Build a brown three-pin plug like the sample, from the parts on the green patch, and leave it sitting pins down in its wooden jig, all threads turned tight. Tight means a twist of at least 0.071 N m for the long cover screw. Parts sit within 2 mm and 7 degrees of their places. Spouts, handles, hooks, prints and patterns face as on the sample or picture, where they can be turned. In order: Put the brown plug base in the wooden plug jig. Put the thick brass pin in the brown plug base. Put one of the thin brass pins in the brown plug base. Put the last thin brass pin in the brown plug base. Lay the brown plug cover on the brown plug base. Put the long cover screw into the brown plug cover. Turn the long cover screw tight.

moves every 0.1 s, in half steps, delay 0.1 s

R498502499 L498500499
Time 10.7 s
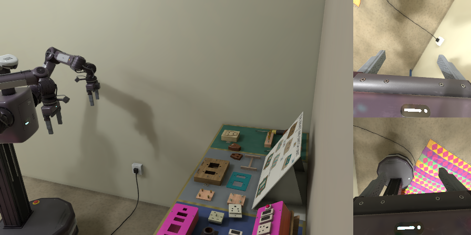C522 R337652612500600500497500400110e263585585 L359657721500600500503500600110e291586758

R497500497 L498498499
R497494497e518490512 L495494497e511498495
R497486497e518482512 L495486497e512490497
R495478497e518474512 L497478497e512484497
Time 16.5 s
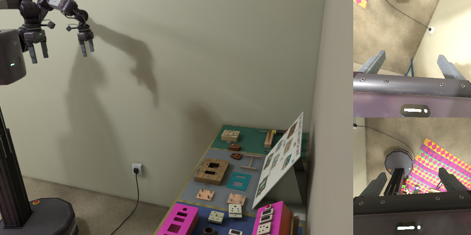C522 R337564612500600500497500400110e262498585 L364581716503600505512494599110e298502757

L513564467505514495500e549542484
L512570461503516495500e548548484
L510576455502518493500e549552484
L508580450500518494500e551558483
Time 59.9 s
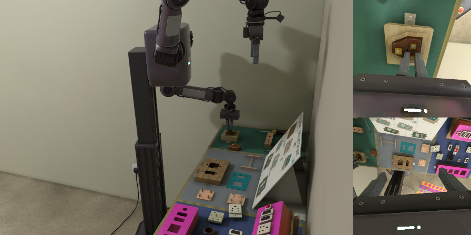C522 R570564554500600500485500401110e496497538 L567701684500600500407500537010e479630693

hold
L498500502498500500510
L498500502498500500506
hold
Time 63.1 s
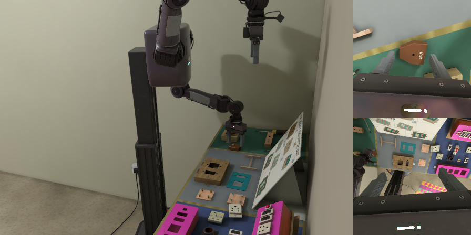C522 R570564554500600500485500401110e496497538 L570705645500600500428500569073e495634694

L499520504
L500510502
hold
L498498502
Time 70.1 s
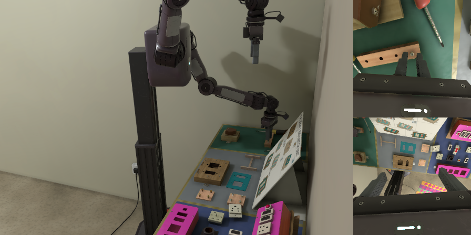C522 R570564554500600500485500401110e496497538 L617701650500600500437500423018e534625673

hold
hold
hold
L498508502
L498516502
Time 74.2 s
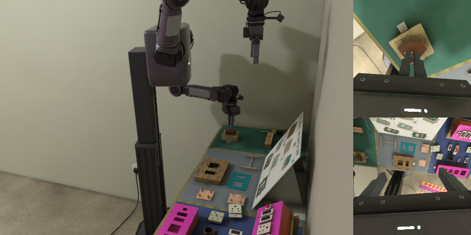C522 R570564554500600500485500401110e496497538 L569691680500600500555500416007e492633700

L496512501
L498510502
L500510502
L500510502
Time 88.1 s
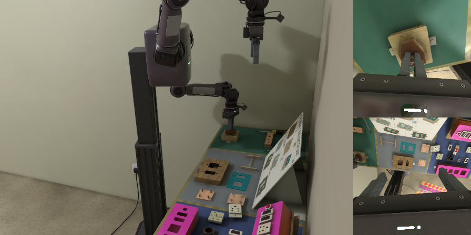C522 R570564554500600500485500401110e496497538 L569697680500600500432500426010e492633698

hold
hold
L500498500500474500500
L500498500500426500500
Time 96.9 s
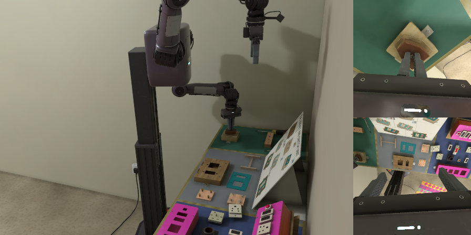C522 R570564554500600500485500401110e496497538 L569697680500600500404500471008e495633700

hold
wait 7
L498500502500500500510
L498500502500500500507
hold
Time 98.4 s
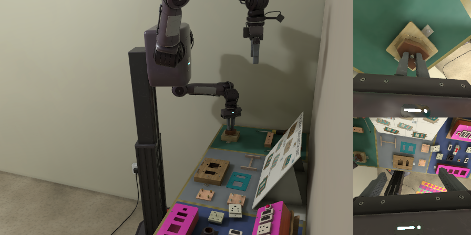C522 R570564554500600500485500401110e496497538 L569697680500600500405500470015e494633701

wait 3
L500498500
L500498498
hold
L498500500
hold
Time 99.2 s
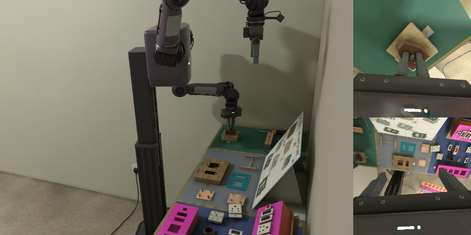C522 R570564554500600500485500401110e496497538 L569697680500600500405500470015e495633700

hold
L498500502500474500500
L498500502500432500500
L496498501500406500500
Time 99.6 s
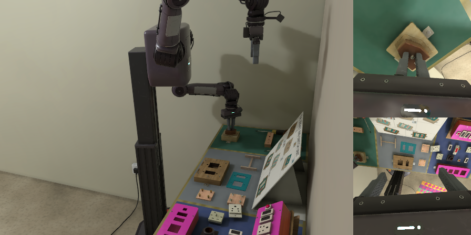C522 R570564554500600500485500401110e496497538 L569697680500600500407500463015e494633700

L496498501500400498500
L498498502500404498500
L500498502500412500500
L500500502500444500500
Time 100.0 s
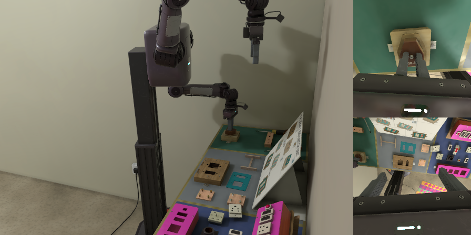C522 R570564554500600500485500401110e496497538 L568697680500600500456500410015e488633696

hold
hold
L498498502
hold
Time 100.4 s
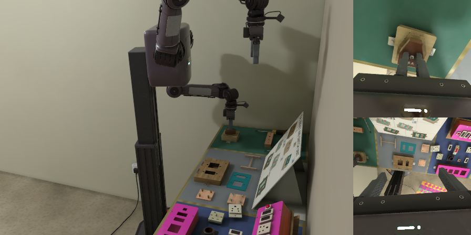C522 R570565554500600500485500401110e496497538 L569697680500600500480500402015e487633696

L498500502500500500500
L498500502
hold
L498498502500500500485
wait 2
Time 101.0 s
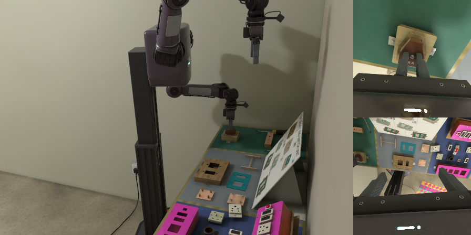C522 R570564554500600500485500401110e496497538 L568697680500600501480500402015e486633695

hold
hold
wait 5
L500500500500506500500
L500500502500518500500
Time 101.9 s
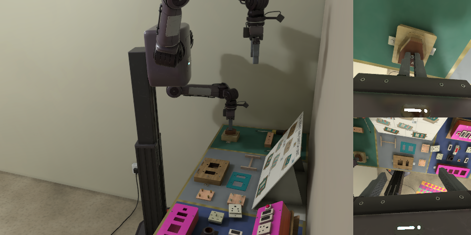C522 R570564554500600500485500401110e496497538 L568697680500600501479500402008e486633695

L500500502500528500500
L498500502500526500500
L498500502500490500500
hold
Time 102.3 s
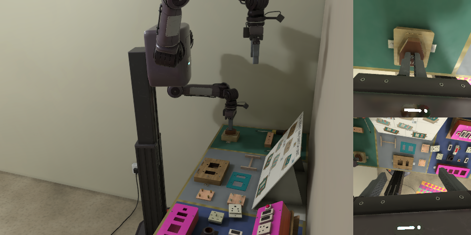C522 R570565554500600500485500401110e496497538 L569697680500600501465500406008e488633696

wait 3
L498500502500500500510
L498500502500500500508
hold
hold
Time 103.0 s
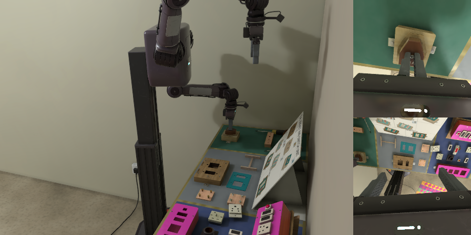C522 R570564554500600500485500401110e496497538 L568697680499600501472500404008e487633695

hold
hold
L500498500
hold
hold
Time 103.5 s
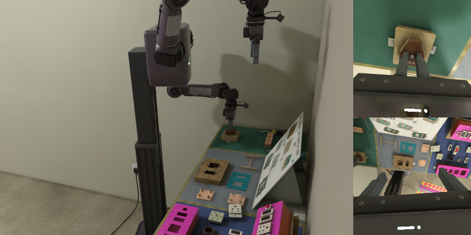C522 R570564554500600500485500401110e496497538 L568697680499600501472500404016e487633695

hold
hold
L498500502500498500500
L498500502500496500500
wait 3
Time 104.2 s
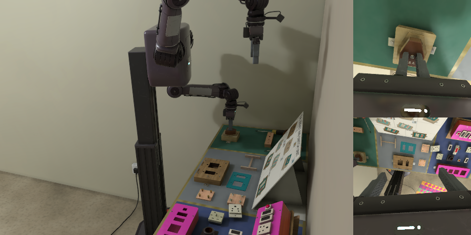C522 R570564554500600500485500401110e496497538 L568697680499600501474500403016e487633695

hold
hold
L500498502500500500485
hold
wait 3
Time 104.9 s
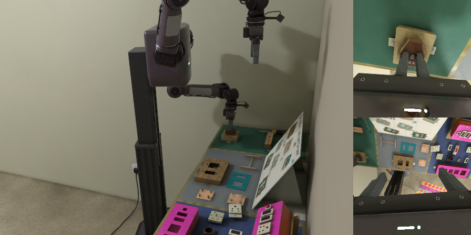C522 R570564554500600500485500401110e496497538 L569697680499600501474501403015e487633695

hold
hold
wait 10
L498500502500504500500
L498500502500510500500
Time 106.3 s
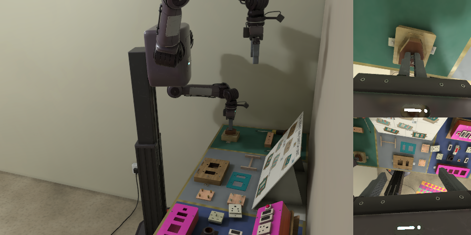C522 R570564554500600500485500401110e496497538 L569697680499600501474500403008e487633695

L498500502500516500500
L498500502500518500500
L498500502500514500500
L498500502500508500500
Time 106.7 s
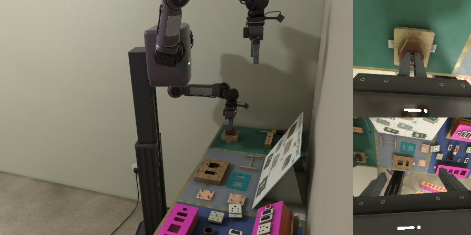C522 R570565554500600500485500401110e496497538 L569697680499600501463501407008e488633696

L498500502500506500500
L498500502500506500500
L498500502500508500500
L498500502498508500500
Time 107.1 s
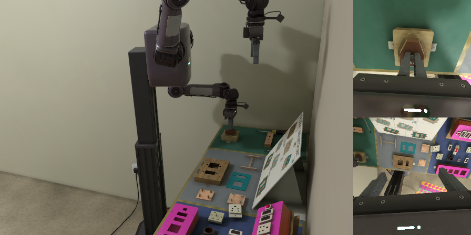C522 R570565554500600500485500401110e496497538 L569697680499600501459501409008e488633696

L498500502498506500500
L498498502500506500500
L498500502500498500500
hold
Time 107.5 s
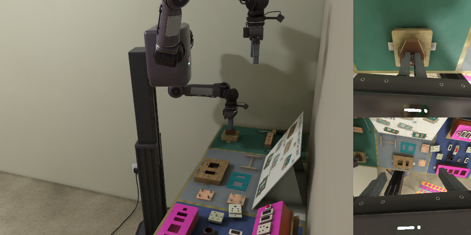C522 R570565554500600500485500401110e496497538 L569697680500600500455500411008e489633696

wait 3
L498498502500500500510
L498498502500500500507
hold
hold
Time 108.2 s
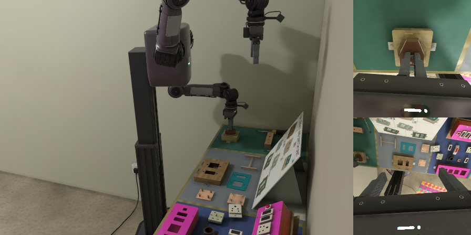C522 R570565554500600500485500401110e496497538 L569697680500600500457500410008e488633695

hold
L500500500
L500500500
hold
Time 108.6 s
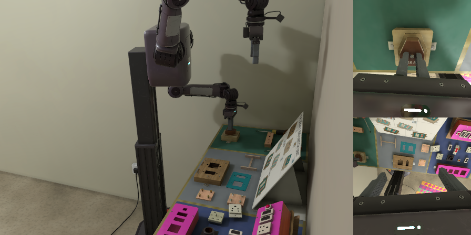C522 R570564554500600500485500401110e496497538 L568697680500600500457500410015e489633695

hold
hold
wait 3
Le494498499
hold
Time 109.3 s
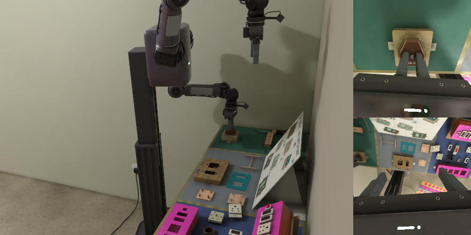C522 R570564554500600500485500401110e496497538 L569697680500600500457500410015e489633695

Le486498497
hold
L498482500500490500500
L500464500500478498500
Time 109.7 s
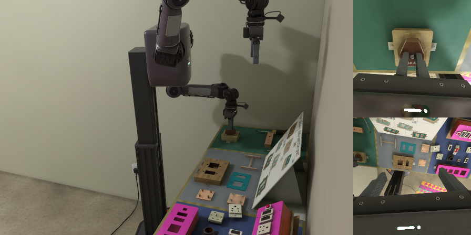C522 R570565554500600500485500401110e496497538 L569697680499600500457500410015e486632695

L498442502500462498500
L498426502500450500500e485494440
L498448500500466500500e488496469
L498482502500488500500e493498503
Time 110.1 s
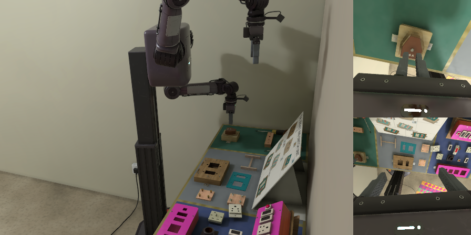C522 R570565554500600500485500401110e496497538 L569685680500600500483500402015e483631684

L497498504500498500540e497500516
L499490504500494500540e499500506
L499472504500482500540
L498472500500482500540
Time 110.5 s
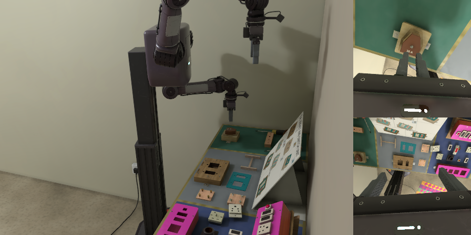C522 R570564554500600500485500401110e496497538 L569682680500600500490500401015e481631684

L498486500500492500540
hold
L498500502
hold
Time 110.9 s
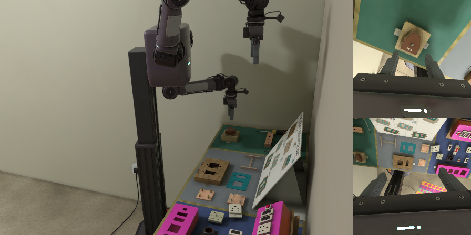C522 R570565554500600500485500401110e496497538 L569678680500600500498500400055e481631682

hold
hold
hold
hold
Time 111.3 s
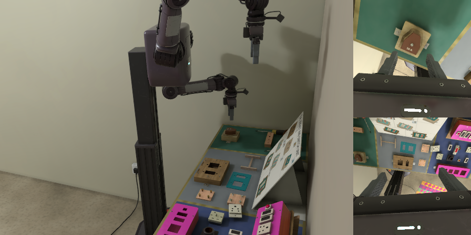C522 R570564554500600500485500401110e496497538 L569678680500600500498500400060e481631682

hold
hold
hold
hold
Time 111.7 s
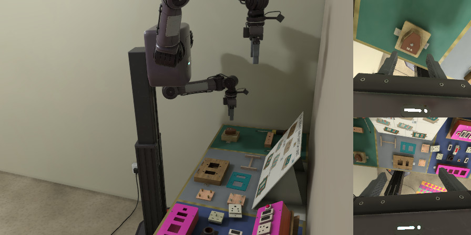C522 R570564554500600500485500401110e496497538 L569678680500600500498500400060e481631683

hold
hold
hold
hold
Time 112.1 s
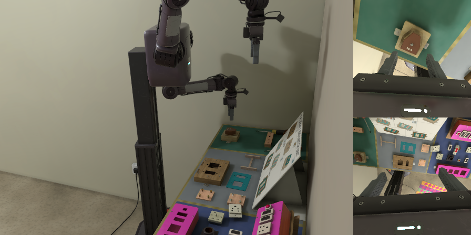C522 R570564554500600500485500401110e496497538 L569678680500600500498500400060e481631683

done
